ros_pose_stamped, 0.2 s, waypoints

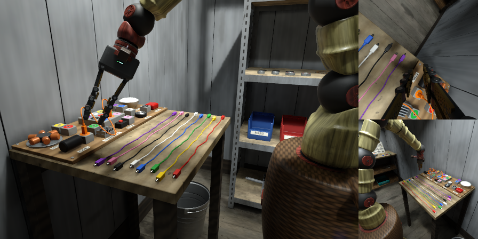R 633 270 125, 26 43 -86, 69 54 48, 25. Base. Camera 191 737 310, 37 -87 -31, -92 -39 0
pose: {position: {x: 0.6327, y: 0.2705, z: 0.1252}, orientation: {x: 0.400, y: 0.878, z: 0.262, w: 0.031}}
gripper: {position: 0.0248}
base: {forward: 0.0000, left: 0.0000, turn_left: 0.000}

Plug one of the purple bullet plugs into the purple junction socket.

pose: {position: {x: 0.6207, y: 0.2760, z: 0.1077}, orientation: {x: 0.455, y: 0.843, z: 0.286, w: -0.021}}
base: {forward: -0.0001, left: 0.0000, turn_left: 0.000}
